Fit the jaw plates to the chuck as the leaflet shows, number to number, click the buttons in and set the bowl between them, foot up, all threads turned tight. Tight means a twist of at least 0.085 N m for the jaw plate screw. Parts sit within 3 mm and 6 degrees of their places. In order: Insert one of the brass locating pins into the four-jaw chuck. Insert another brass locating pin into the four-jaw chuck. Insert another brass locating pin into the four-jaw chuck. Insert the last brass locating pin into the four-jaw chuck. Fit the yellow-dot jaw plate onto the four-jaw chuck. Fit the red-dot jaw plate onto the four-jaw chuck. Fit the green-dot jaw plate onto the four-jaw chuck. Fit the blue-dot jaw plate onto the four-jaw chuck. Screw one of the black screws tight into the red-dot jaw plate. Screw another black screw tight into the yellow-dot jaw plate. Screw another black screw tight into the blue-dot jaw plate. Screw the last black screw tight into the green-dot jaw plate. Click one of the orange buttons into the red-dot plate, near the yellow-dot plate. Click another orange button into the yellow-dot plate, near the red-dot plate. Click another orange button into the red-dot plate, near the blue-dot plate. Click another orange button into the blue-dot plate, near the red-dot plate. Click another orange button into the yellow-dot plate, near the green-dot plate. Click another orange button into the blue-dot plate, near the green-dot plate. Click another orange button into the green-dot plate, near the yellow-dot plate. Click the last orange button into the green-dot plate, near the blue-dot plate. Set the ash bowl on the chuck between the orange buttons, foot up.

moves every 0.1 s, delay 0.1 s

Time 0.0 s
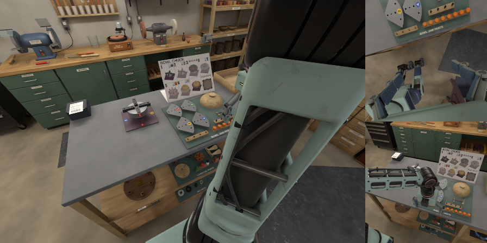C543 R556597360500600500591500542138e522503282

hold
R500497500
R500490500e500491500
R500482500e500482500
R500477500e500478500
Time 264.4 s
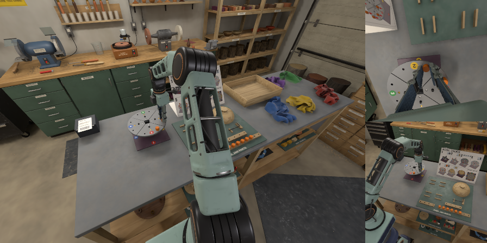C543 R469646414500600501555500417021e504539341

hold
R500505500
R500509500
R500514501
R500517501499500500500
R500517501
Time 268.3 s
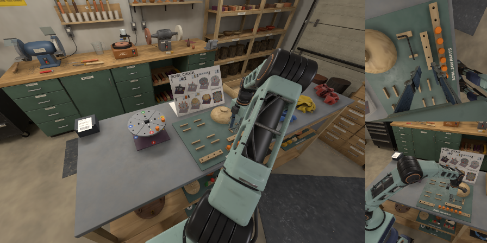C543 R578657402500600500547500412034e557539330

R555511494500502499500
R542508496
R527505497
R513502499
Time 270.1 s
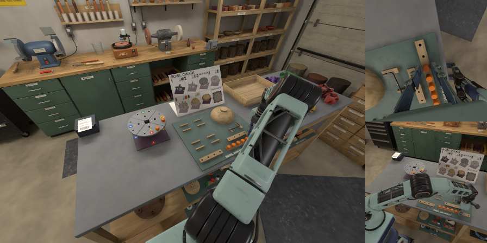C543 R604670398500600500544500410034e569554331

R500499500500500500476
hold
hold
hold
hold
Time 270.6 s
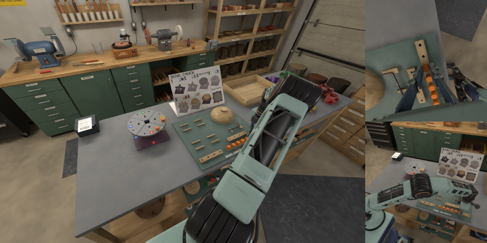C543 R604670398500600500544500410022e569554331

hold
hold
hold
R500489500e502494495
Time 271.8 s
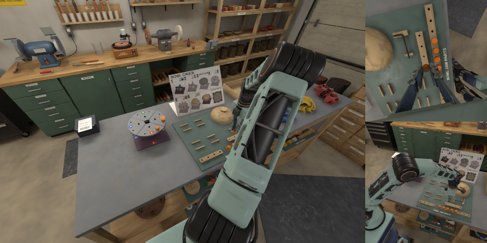C543 R571654396501600500550500413021e554534326

R435489495500495501500
R434489495499496501500
R434488495499496501500
R434488495500496500500
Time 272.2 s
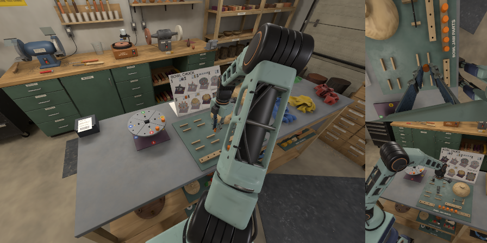C543 R542649395500600500556500417021e542526324

R435488495500496500500
R434489496500496501500e476493499
R435489496499496501500e478496500
R436489495499496501500e476497500
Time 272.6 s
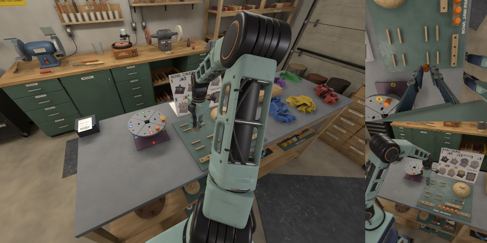C543 R514644393500600500561500421021e529521323

R433488495500496500500e475498501
R434489495500496500500
R434490495500495501500
R435491496500496501500
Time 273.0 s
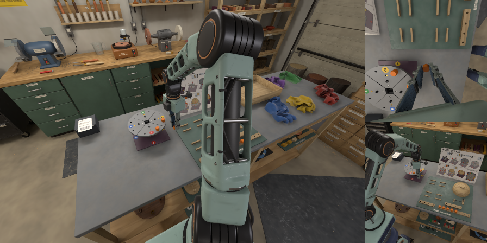C543 R485639391501600500566499425021e518520324

R435493496500496501500
R436496495500496500500
R440497496501496500500
R453498496501497501500e480511507
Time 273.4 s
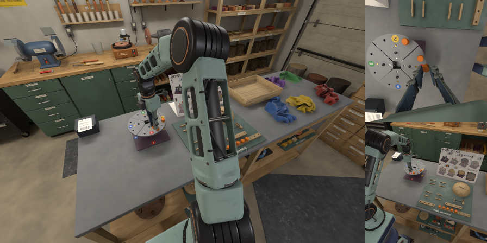C543 R457636389501600500570499429021e505524326

R469499497500498501500
R486500499
hold
hold
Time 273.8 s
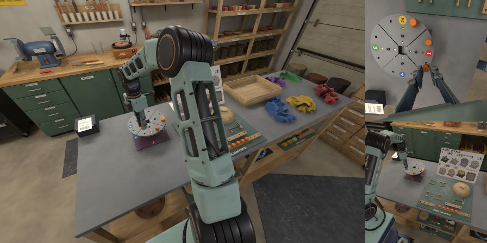C543 R445636388500600500572500431021e498527329

hold
hold
hold
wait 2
R500509501
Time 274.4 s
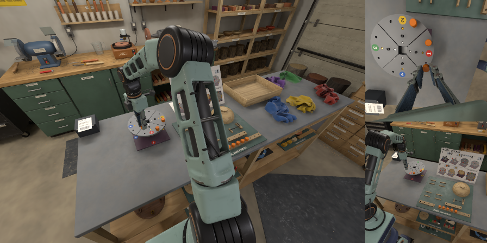C543 R446636388500600500572500431021e498527329

R500517501
R500521500
R500518500
R500515500
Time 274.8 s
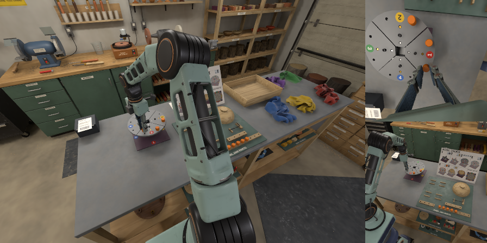C543 R446641388500600500572500431021e497529331

R500511501
R500506500
R500502500
hold
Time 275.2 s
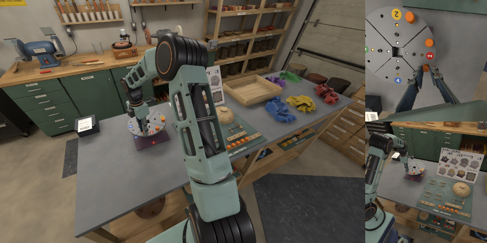C543 R446646389500600500572500431021e496531332

hold
R500505500
R500509500
R500513500
R500517500
R500518500
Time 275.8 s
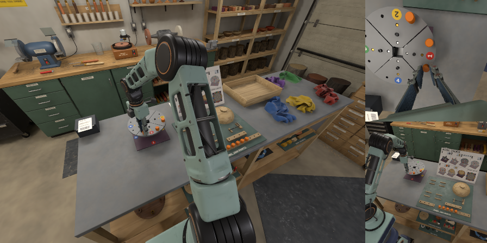C543 R445646389500600501572501431021e496531333

R500515501
R500507500
R500500500
R500498500
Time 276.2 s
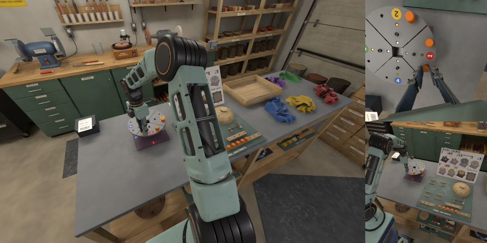C543 R445646389500600500572500431021e496531333

hold
hold
R500497500500500500513
hold
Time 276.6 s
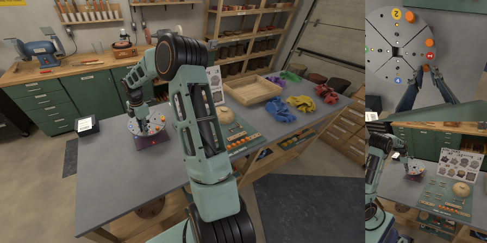C543 R446646388500600500572500431021e496530332

hold
R500501500
hold
hold
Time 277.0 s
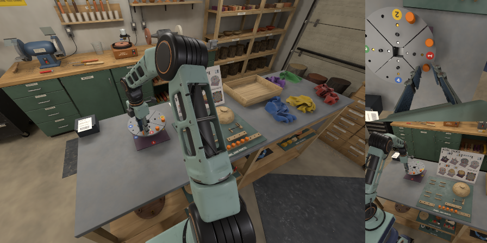C543 R446646388500600500572500431034e496530332

hold
R500489500
R503479500
R520479501500501500500e516487492
R540486502500503500500e525485492
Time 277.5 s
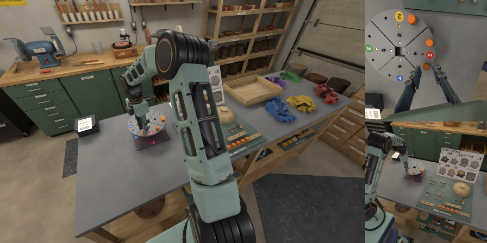C543 R446641388500600500572500431034e497528330

R555496503500504500500e529486491
R560503503499504500500
R563507503499504500500
R563509504500504500500
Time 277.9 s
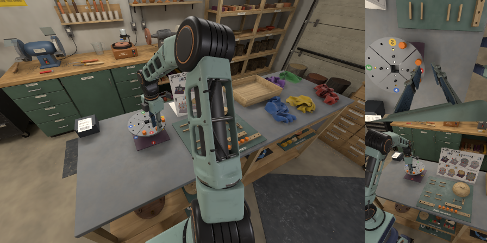C543 R467639389500600500568500427034e509523326

R563510503500504499500
R564511503500504499500
R563511504500504500500e527501499
R562511504500504500500e528503500
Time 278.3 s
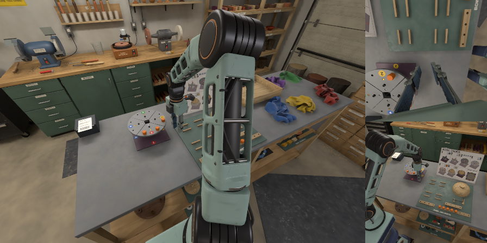C543 R491642390500600500564500424034e520520323

R563512503500505499500e526505501
R562512503500504499500
R562512503500504499500
R563512504500504500500
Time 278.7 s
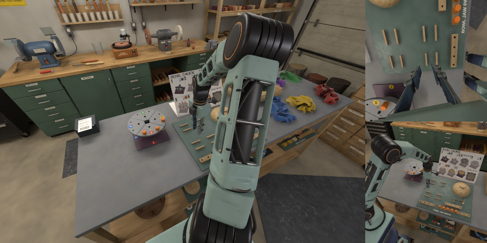C543 R522648392500600500559500419034e532522323

R562511504500504500500
R563511503500504499500
R562511503500505499500e530515503
R563512504500505500500
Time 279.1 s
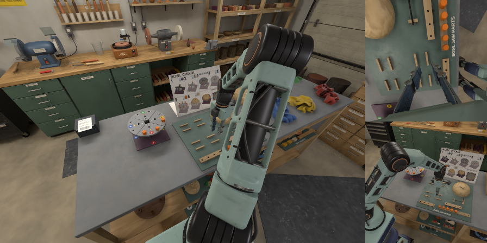C543 R549653393500600500554500416034e543527325

R563512504500504500500
R562511503501504499500
R558510503501504499500
R556510503500504499500
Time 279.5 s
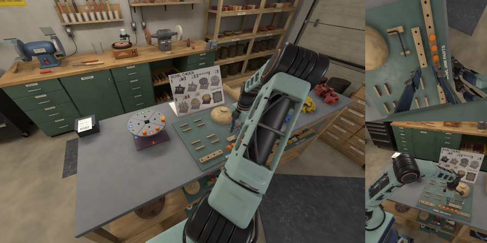C543 R576658394499600500548500412034e557535326

R542508502500503500500
R527505502
R513502501501501499500
hold
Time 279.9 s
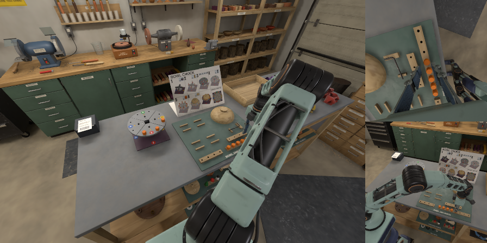C543 R595662395499600500544500410034e565544327

hold
hold
hold
hold
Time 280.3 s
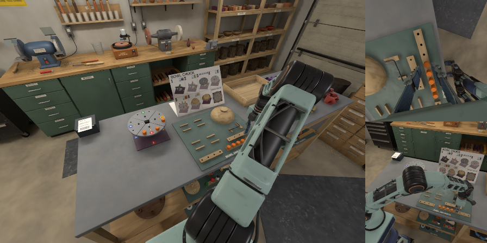C543 R596662395500600500544500410034e565544327

hold
R499500500
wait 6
R501508499
R501516499e506509502
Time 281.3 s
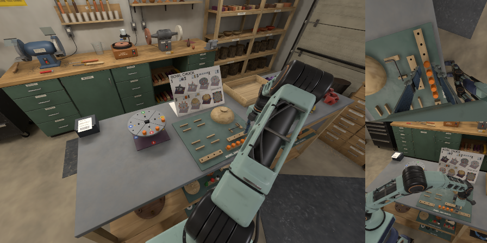C543 R596662395500600500544500410034e565544327

R500520499
R500517500
R500509500
hold
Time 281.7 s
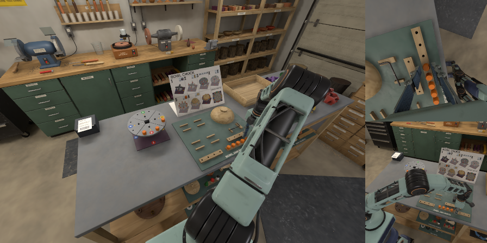C543 R596668394500600500544500410034e567547329

hold
R500500500500500500476
hold
hold
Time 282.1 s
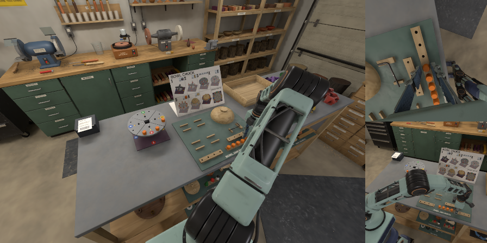C543 R596670395500600500544500410027e567548329

hold
hold
hold
hold
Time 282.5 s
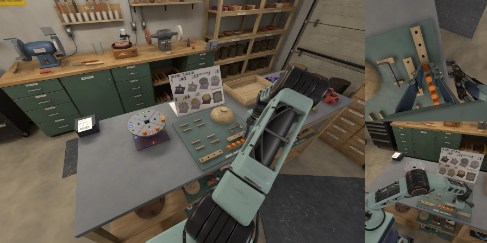C543 R596670395500600500544500410021e567548329

hold
R500489500
R497477500
R481471499500498500500
R463472499500497500500
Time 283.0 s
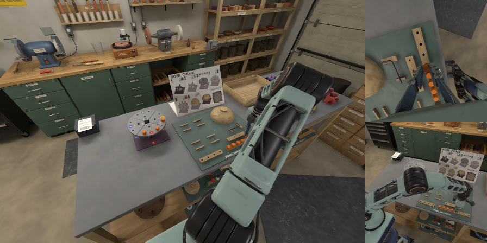C543 R595663394500600500544500410021e566545328

R448478500499496500500
R438484500499496500500e473477497
R435488499499495500500
R436488499500495500500
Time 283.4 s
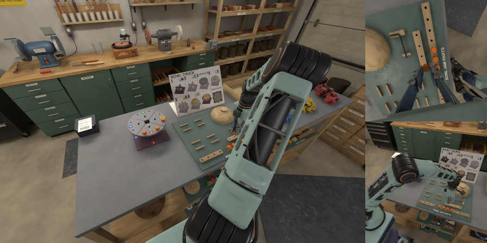C543 R572654395501600500549500413021e555533325

R435488500500495501500
R436488500499496501500
R436488499499496501500
R437488499500495500500e476490498
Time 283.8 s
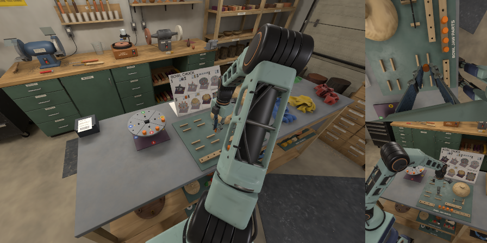C543 R544649395500600500555500417021e542526324

R436487499500495500500
R435487500500495501500
R436488500500495501500
R436488499500495501500
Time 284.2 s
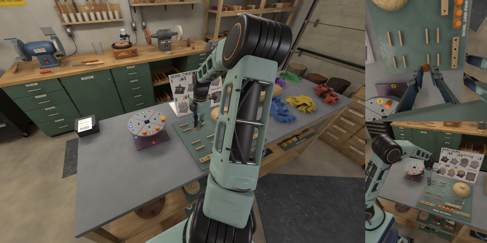C543 R516644395500600500561500421021e530522324

R436487499500496500500
R437488499500496500500
R436490500500495501500e478505507
R435492500500495501500e478508510
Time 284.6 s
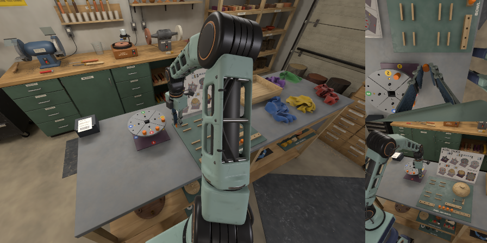C543 R488638394501600500567500425021e518521325

R435494500500495500500
R434496499500495501500
R435498499500495501500
R436499500500496501500
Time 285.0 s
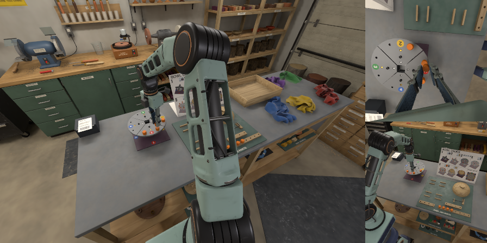C543 R459636394500600500572499431021e507526329

R437499500500496501500
R442499499501496501500
R456499499501497501500e477517507
R471500500500498500500
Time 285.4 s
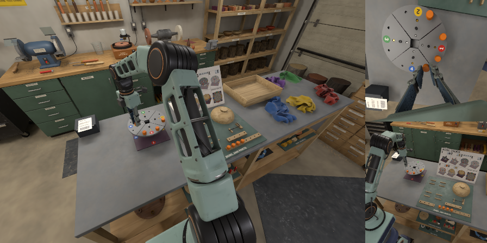C543 R433636394500600500576500435021e492534334

R487500501
R496500500
R501499500501500501500
hold
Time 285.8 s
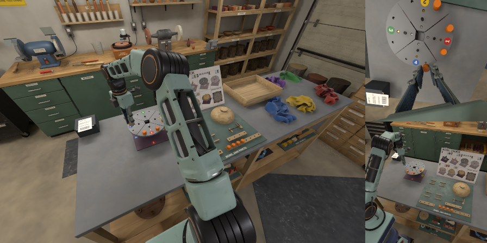C543 R428636395500600500577500436021e487538335

R500500500
hold
hold
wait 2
R500509501
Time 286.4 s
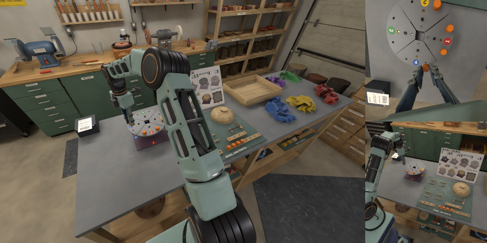C543 R428636394500600500577500436021e487538335

R500518501
R500522501
R500519501
R500515500
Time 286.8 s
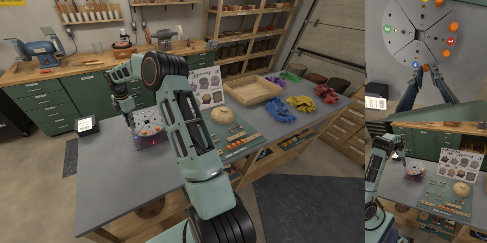C543 R428643395500600500577500436021e486540336

R500512500
R500506500
R500502500
hold
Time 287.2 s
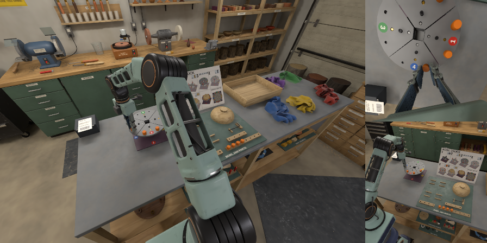C543 R428647395500600500577500436021e486542338

hold
R500505500
R500509500
R500513500
R500517500
R500517500
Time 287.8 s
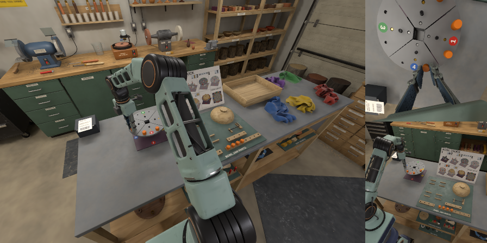C543 R427647396500600501577501436021e485542338

R500515500
R500508500
R500500500
R500498500
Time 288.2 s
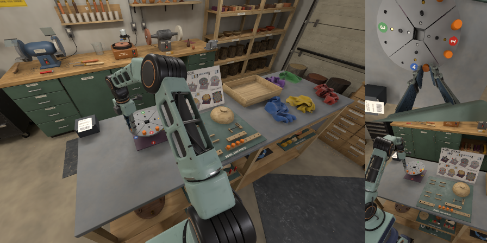C543 R428647395500600500577500436021e485542338

hold
hold
R500497500500500500513
hold
hold
